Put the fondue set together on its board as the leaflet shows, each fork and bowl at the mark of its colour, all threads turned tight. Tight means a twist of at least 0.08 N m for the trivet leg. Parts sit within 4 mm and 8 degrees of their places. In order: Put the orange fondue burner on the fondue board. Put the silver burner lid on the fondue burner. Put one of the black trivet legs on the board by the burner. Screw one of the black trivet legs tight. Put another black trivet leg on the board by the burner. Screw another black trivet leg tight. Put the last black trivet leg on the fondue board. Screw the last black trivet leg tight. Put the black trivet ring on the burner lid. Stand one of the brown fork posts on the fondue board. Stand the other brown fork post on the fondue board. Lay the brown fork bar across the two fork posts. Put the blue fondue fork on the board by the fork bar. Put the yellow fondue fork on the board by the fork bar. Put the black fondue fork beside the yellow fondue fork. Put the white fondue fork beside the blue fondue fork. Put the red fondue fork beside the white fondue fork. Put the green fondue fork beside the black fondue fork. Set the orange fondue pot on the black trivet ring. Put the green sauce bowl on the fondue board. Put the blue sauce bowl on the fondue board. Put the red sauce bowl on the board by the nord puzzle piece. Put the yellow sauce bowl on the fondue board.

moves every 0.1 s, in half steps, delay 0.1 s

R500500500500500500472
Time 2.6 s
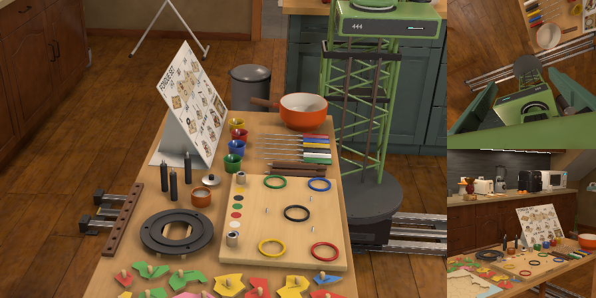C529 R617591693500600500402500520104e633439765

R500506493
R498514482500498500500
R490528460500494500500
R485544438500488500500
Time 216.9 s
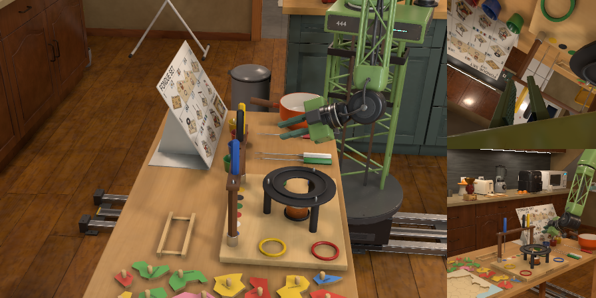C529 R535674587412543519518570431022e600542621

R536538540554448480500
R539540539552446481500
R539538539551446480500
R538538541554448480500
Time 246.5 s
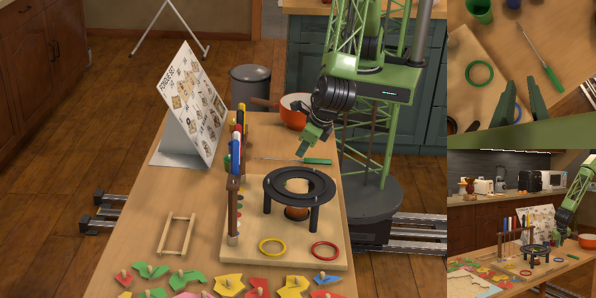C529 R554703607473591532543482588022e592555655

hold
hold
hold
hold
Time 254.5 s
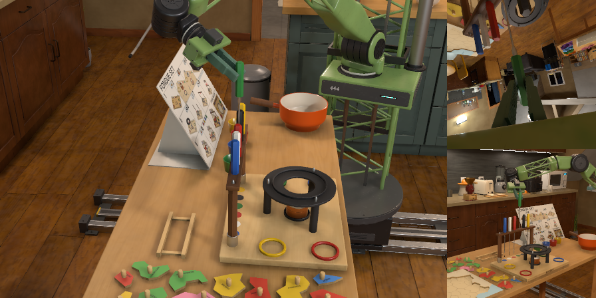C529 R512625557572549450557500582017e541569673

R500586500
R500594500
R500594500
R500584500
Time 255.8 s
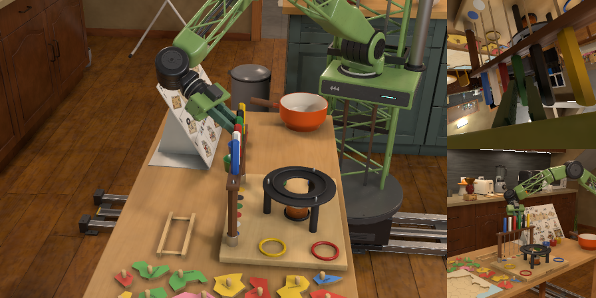C529 R512660557572549450557500582017e535580667

R500500500500500500505
hold
hold
R495496504
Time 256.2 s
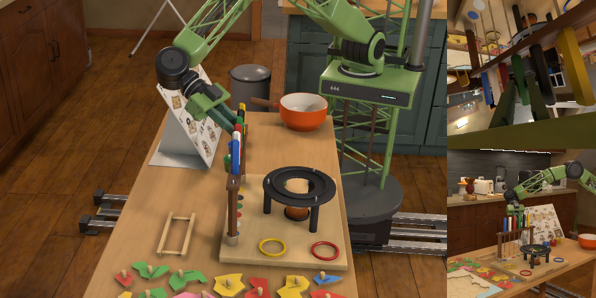C529 R512660557572549450557500582022e535580667

R486490510
R479482515
R475476517
R480470520498496503504
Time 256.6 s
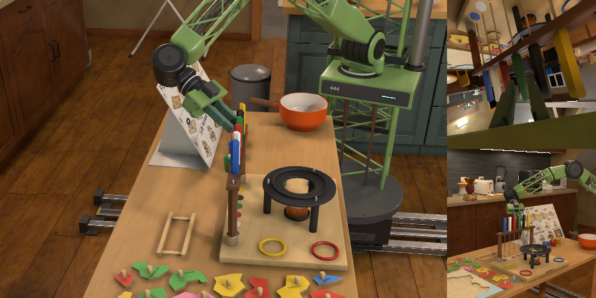C529 R509657559572549451557500582022e534579669

R492462523495490504500
R505456532493482507500
R516458546488474511500
R525468568485464516500
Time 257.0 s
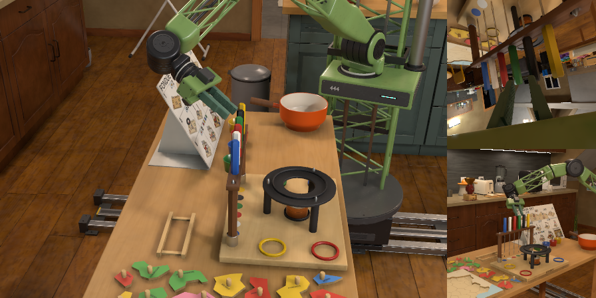C529 R507650565574550454551504586026e534576672

R534482591480452520500
R543496611478444524500
R545512622475438527500
R544526624474432529500
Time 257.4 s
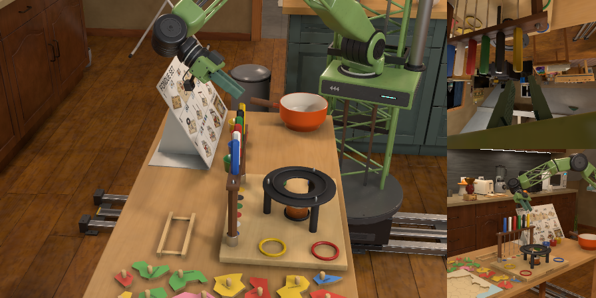C529 R514645583578556472518523596026e538566679

R541534621474432529500
R540540619474432529500
R538544618472430529500
R535550611473430530500
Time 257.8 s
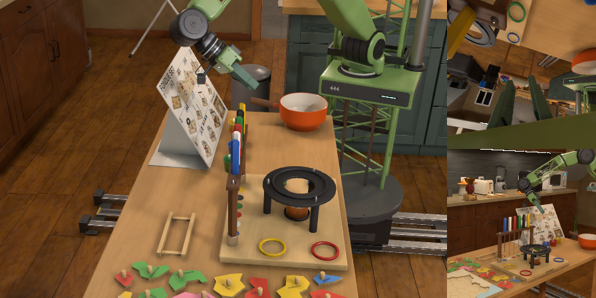C529 R523652610572569497465541585026e547553686

R535552611473432530500
R534554610473432530500
R533556612473432530500
R532560609473432530500
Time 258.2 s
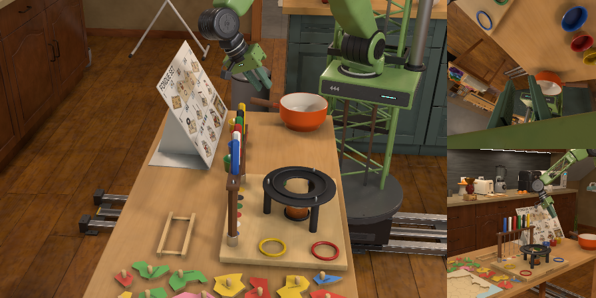C529 R531663634553584512422543546026e559540695

R535562608473434530500
R535564608474436529500
R536564607475440527500
R535564604478446524500
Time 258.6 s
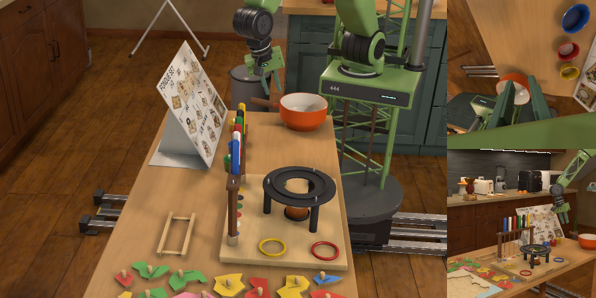C529 R539677657527595513404527494026e571529706

R536564599481454521500
R533562585486466517500
R527556565491476511500
R516546541494486506500
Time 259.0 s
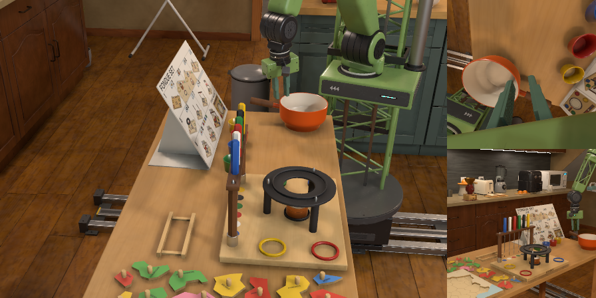C529 R547691678508600505409509458026e575524713

R507536519
R502524504
hold
hold
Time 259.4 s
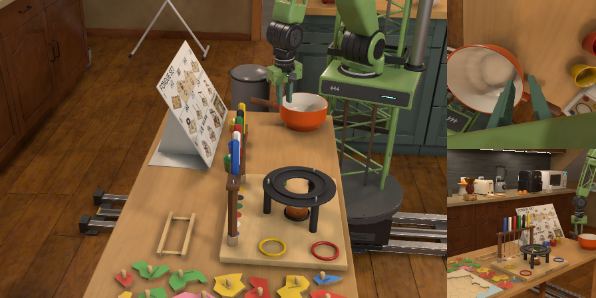C529 R549699684505600502412505453026e571527710

hold
hold
hold
R502516501
R503532502
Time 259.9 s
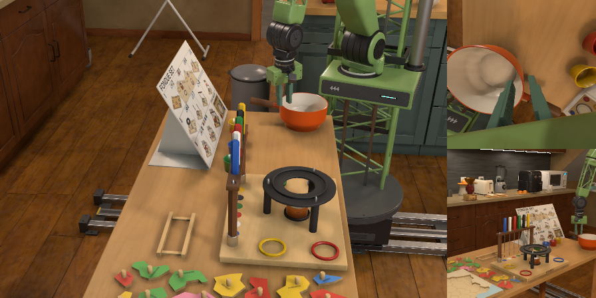C529 R549699684505600502412506453026e571527710

R503546499
R503548502
R502540501
R502526501
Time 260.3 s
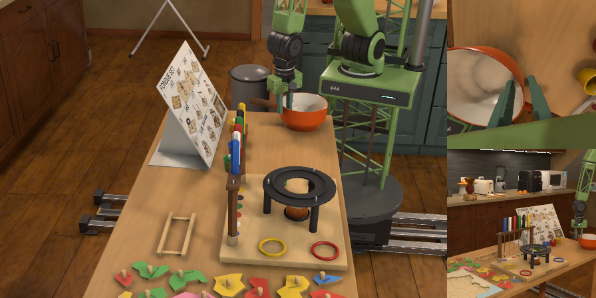C529 R550708684505600503412506453026e565533703

R502512501
hold
hold
R498500499500498500474
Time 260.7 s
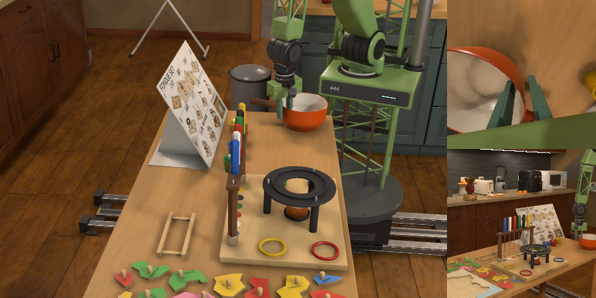C529 R550712684505600503412506453026e562535700

hold
R500500500
hold
hold
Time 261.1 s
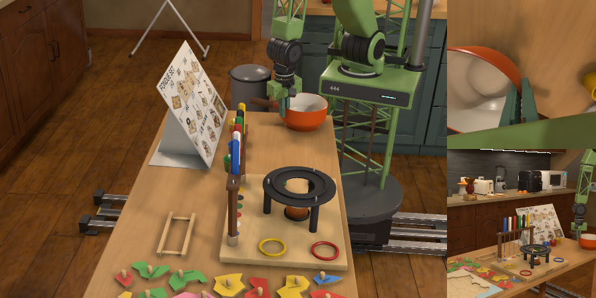C529 R550712684505600503412506452003e562535700

hold
R500490500
R501482498
R503474492
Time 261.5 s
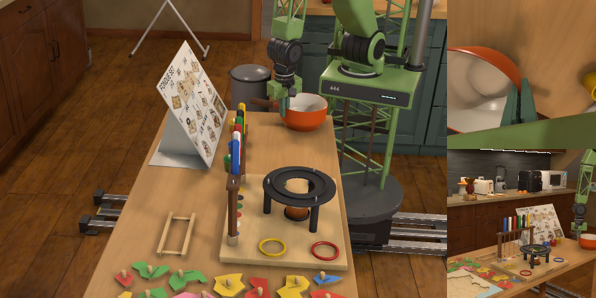C529 R549711684504600502412505452003e562535700

R500472481
R496468462
R496468443
R497464424503504499500
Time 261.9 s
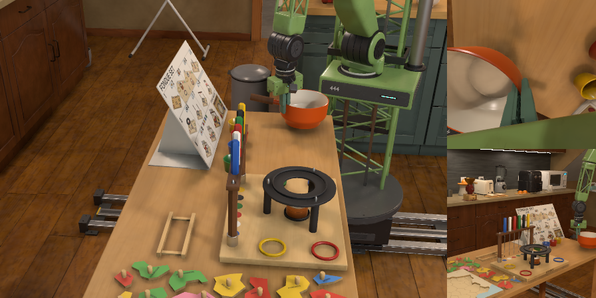C529 R549706679504600502412505452002e567532702

R496462414501508498500
R494456410501514498500
R492454409501520498500
R493450412501526498500
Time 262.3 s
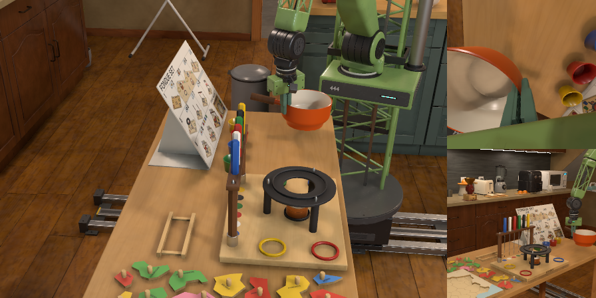C529 R548698661504600502409505458003e574530699

R492450414501532498500
R491452418500534500500
R491454422500534500500
R491456430499536497500
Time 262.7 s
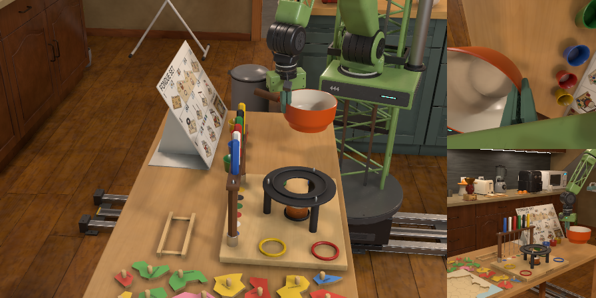C529 R546688642504600501402505481003e579530697

R491460432500536496500
R492462435501536498500
R494464436501536498500
R492466438499534497500
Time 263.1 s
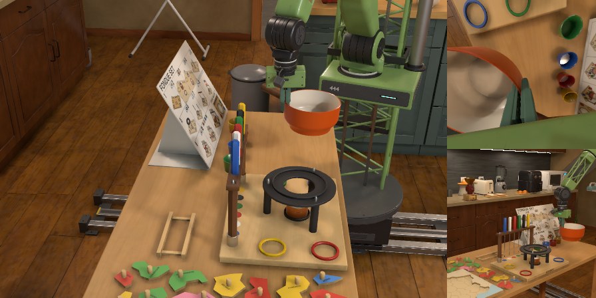C529 R544680627504600500400504509003e581531694

R491470437499534497500
R492472435499536497500
R493476434499536497500
R491480432499534497500
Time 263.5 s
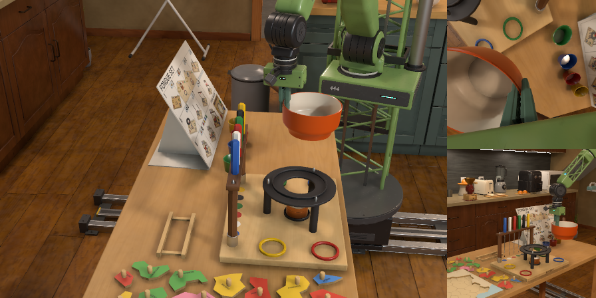C529 R542674613504600498407505536003e582534689

R491484430499534497500
R491488425499536497500
R493492419499536497500
R490500412498534499500
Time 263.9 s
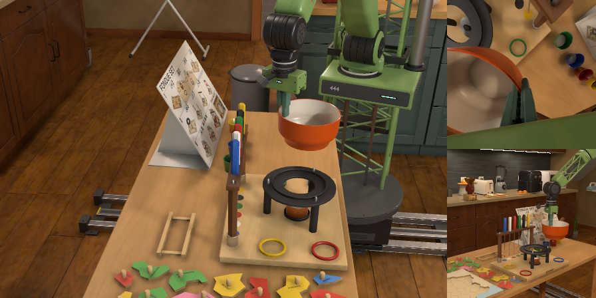C529 R540671597503600497421504561003e581539681

R490506408497532498500
R493512412498528496500
R494516420498522496500
R495516435497514498500
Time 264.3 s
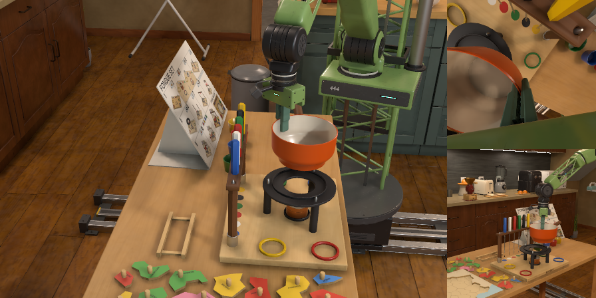C529 R538673578503600497439504579003e579549669

R496516450498506499500
R498512473498502499500
R501512491
R500502500
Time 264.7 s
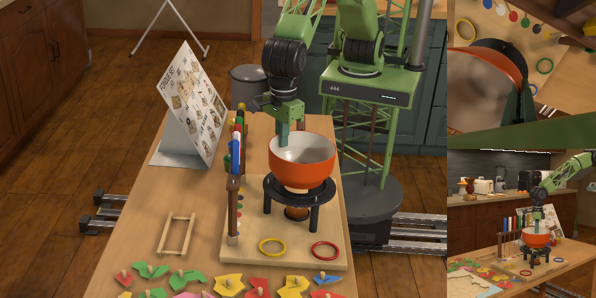C529 R537677567502600497445504583003e578558660

hold
R500496500498500496500
R502494501496500495500
hold
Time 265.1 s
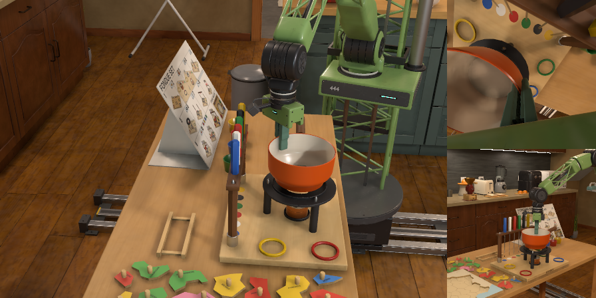C529 R537678567502600497445504583002e577558660

hold
hold
R501502498
R503510499
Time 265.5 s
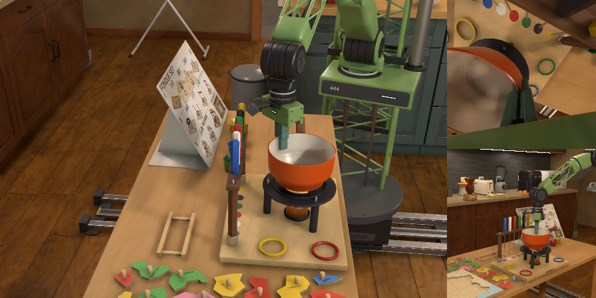C529 R537678567503600496445505583002e577558660

R503514499
R502512501
R500510500
R500506500
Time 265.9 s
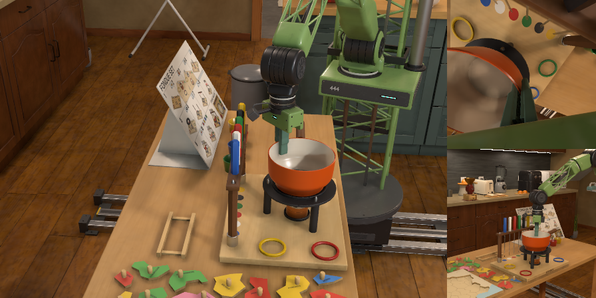C529 R537682567503600496445505583002e577559659

R502500501
R502498501
hold
hold
R500502500500500500510
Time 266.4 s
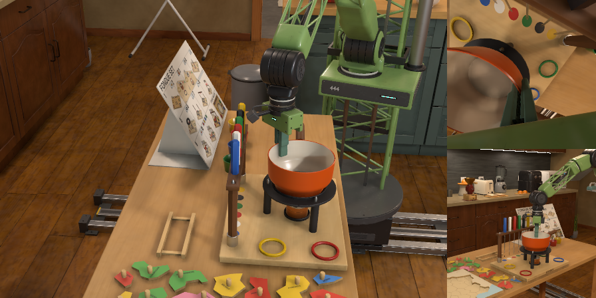C529 R537683567503600495445506583002e576560659

R500502500500500500509
hold
hold
R502498501
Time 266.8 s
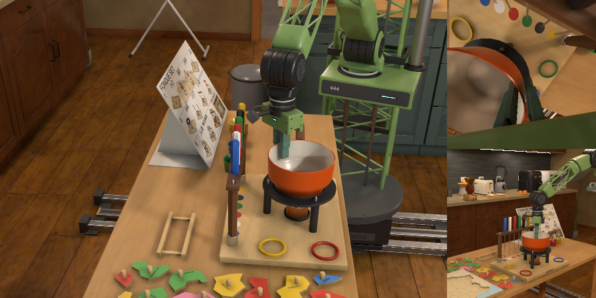C529 R537684567503600495445506583015e576560659

R500488500
R500472500
R499450502
R497434505500500500540
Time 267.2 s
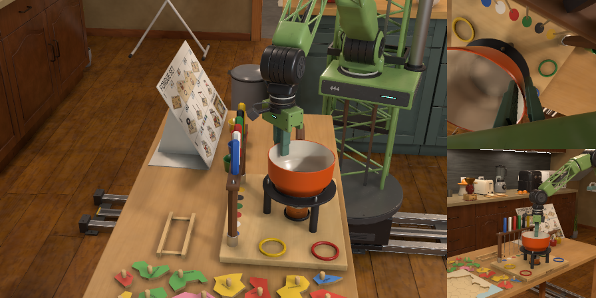C529 R537681567503600495445506583015e577559660

R486432517500500500540
R474444533500500500540
R458472561500500500540
R447494590501500498532
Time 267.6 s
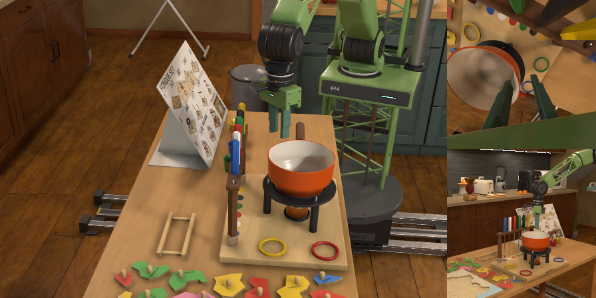C529 R535668569503600495445506583035e577552666

R445510607506498494500
R448518614511498490500
R452526619519494481500
R453528617525492473500
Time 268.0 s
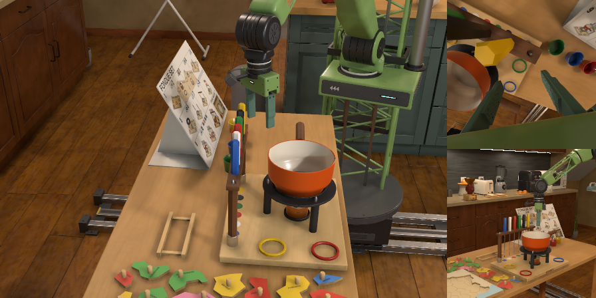C529 R523668592507600499444505583074e570546678

R446536594531490467500
R442546565533488464500
R442562527531490467500
R447566501526492474500
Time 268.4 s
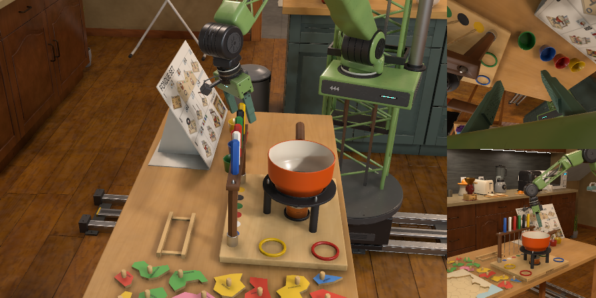C529 R511676613529594520439502579074e554555678

R455574488520494480500
R466588483514496485500
R482592488508498491500
R500584500
